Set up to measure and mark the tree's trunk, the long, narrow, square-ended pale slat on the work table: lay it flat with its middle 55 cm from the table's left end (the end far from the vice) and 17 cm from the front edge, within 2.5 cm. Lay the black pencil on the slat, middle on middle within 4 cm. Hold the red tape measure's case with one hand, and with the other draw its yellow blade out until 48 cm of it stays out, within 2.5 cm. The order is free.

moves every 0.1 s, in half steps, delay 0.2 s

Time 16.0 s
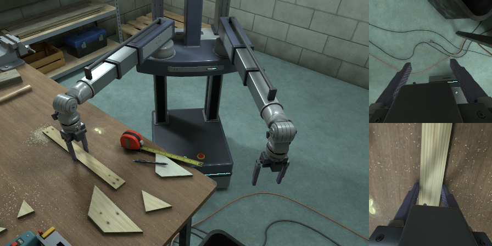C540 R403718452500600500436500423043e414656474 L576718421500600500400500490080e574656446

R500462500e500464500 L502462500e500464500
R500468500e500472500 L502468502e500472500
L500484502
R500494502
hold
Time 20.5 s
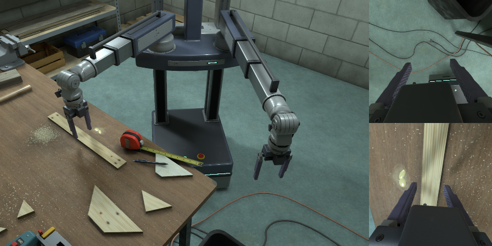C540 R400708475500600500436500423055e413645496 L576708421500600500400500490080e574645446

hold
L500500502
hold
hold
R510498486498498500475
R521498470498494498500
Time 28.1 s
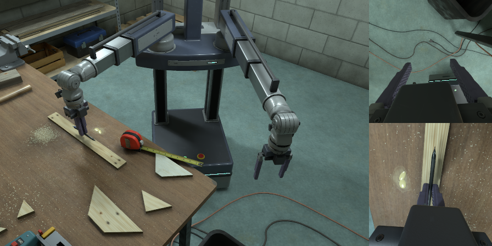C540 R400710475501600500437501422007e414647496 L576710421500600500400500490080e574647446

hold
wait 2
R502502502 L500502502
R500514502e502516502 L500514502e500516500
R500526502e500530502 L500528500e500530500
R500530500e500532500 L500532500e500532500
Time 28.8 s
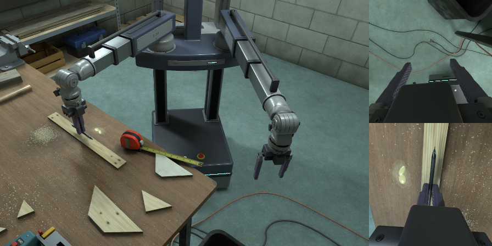C540 R399710477500600500437500423007e412648498 L576710421500600500400500490080e574648446

R502520500e500522500 L500522500e500522500
L500506502
hold
R500496502
hold
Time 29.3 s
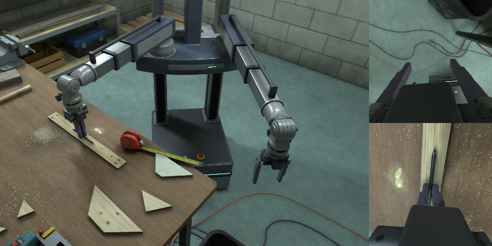C540 R399716476500600500437500423007e412653498 L576715421500600500400500490080e574653446

hold
R500498500500500500523
hold
hold
hold
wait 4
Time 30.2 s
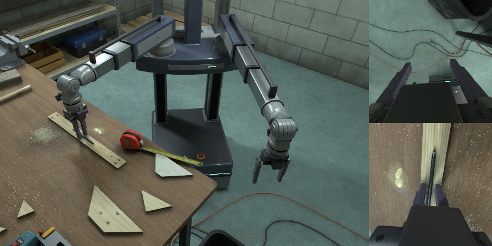C540 R399715476500600500437500423027e412653498 L576715421500600500400500490080e574653446

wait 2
R500496502
R500486502e500488502 L500486500e500488500
R500470502e500472502 L500470500e500472500
R500452500e500458500 L500452502e500458500
R500442500e500454500 L502442502e500454500
R500434500e502452502 L502436502e500452500
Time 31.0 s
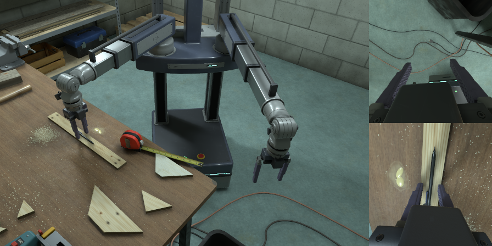C540 R399712477500600500437500423030e412648498 L576712421500600500400500490080e574648446

R502438502e502452502 L502438500e500452500
R502440502e502452502 L500440500e500452500
R500450502e502454502 L500452500e500454500
R500470500e500472500 L500470502e500472500
hold
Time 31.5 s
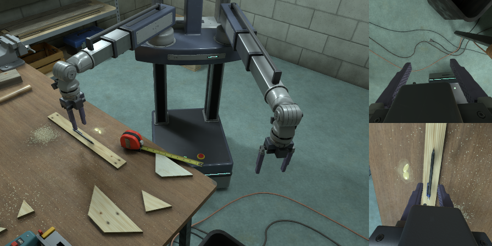C540 R399699477500600500437500423030e412636498 L576699421500600500400500490080e574636446

hold
hold
hold
R510496500499504504540 L491498504500496502460
R520496496500510508540 L481498508501490504460
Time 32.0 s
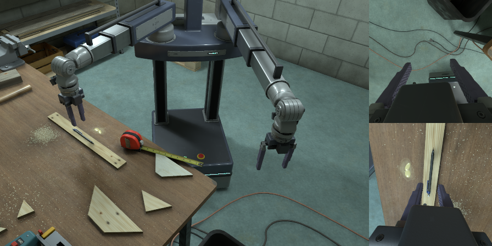C540 R399697476500600500437500423030e412634498 L576697421500600500400500490080e574634446

R531496494500518510540 L470498512501484506460
R539496490501524514540 L462498513503478506500
R547494489499528516540 L452498515505474507461
R553494488499530518540 L445496519506470509500
R555492487498532519500 L443496521506470509500
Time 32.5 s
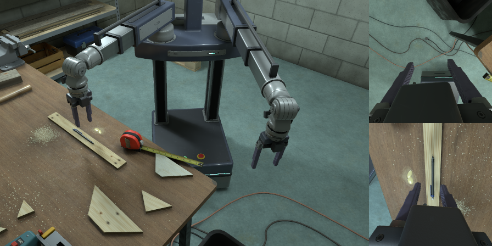C540 R405697475492600501427494432044e420634497 L570697423496600501403497478065e571634447

R555490487496532521500 L445496521505470507500
R555488487496532521500 L445496519505470507500
R555488487494530520500 L445496519506470509500
R555486487494530520500 L445494519508470509500
R555484487492530520500 L445494519508470509500
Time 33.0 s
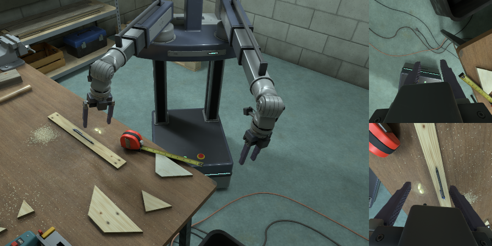C540 R419695471474597503413478455080e441634494 L555697428489599504412492452040e563634450

R555484487492530520500 L443494519508470509500
R555482487490530520500 L445494519508470509500
R553480488490530520500 L445494519509470506500
R555480487488530521500 L445494519509472506500
R555478487488528521500 L445492519511472506500
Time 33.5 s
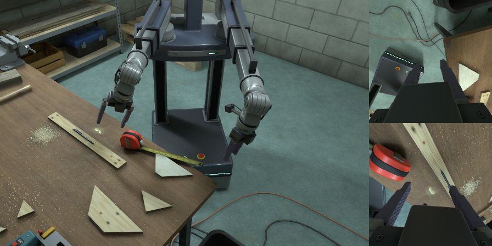C540 R434691468457590505411458483080e464634489 L539696433479598507431491428040e553634454

R555476487486528521500 L445492521512472508500
R554476485486528521500 L443492519512470508500
R555476487483526519500 L445492519511470506500
R551476488485524519500 L448492518511474506500
R545476491485520517500 L454492517509478506500
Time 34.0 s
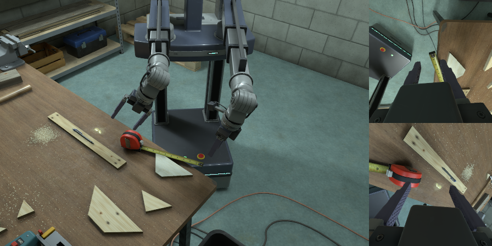C540 R448685464442581507419442511080e483634485 L525694438472595511452496412040e545634456

R537480491489516514500 L464492513507482505500
R526484495492512510500 L473494509505486503500
R514492497 L487496505504492501500
R506496501498502502500
hold
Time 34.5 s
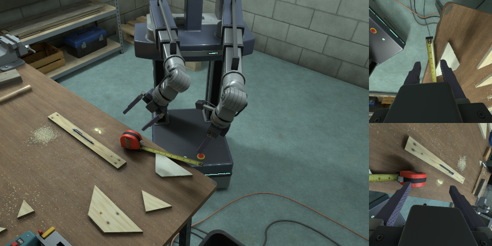C540 R456681462434575507429435526080e493634482 L517693440467594512465500406040e541634458

L500498502
hold
hold
hold
R498498500 L500498502
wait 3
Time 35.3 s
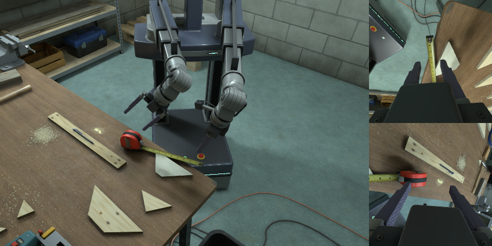C540 R456681462434575507429435526080e493634482 L517693441467594513465500406040e540634458

R500502500 L500502500
R500514500e498516498 L500512500e500516502
R500530500e498532498 L500530502e500532502
R500546502e496544501 L500546502e499544504
R500558502e494548501 L500558502e495548505
R500558502500500500500e492548502 L500558500e494548503
